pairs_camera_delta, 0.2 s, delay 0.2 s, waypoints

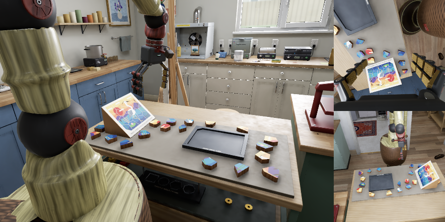R -63 -80 854, -9 90 43, -68 26 -69, 132. Base. Camera 1359, -3 -92 -38

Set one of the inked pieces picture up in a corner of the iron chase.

position x=-64 y=-24 z=+108 rotation rx=+1.5 ry=-6.0 rz=-1.4 | base forward=+0 left=-1 turn_left=+0.0
